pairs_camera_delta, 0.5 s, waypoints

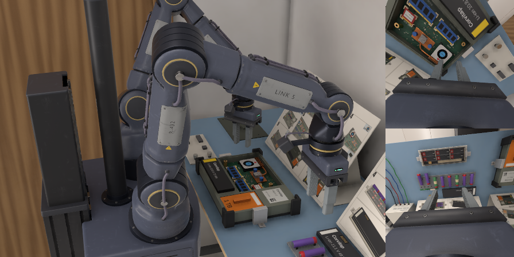R 271 150 1025, 3 89 45, -25 -43 87, 60. L 160 41 1549, 3 90 44, -79 -25 56, 32. Base. Camera 845, -3 -89 -45

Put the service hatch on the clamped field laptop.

R: position x=+0 y=+0 z=+0 rotation rx=-0.1 ry=+0.0 rz=+0.0 | L: position x=+18 y=-84 z=+175 rotation rx=-0.7 ry=-31.7 rz=-16.1 | base forward=+0 left=+0 turn_left=+0.0
